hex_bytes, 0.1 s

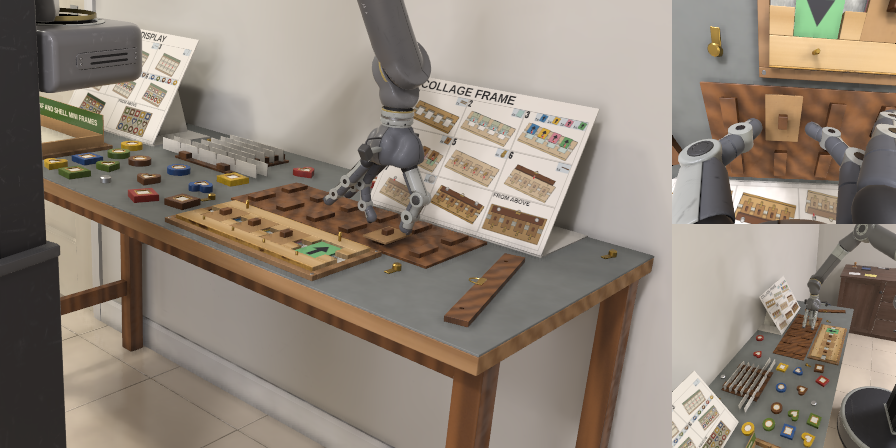R 127 487 1524, 0 100 0, -75 0 66, 59, tips 0 -42 176, 30 122 159, 0 40 178, -30 125 157. Base. Camera 539, 2 32 95, 100 -6 0

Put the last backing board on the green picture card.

8058008367FF80381D9D0800800800800800800800800800800800800800800800
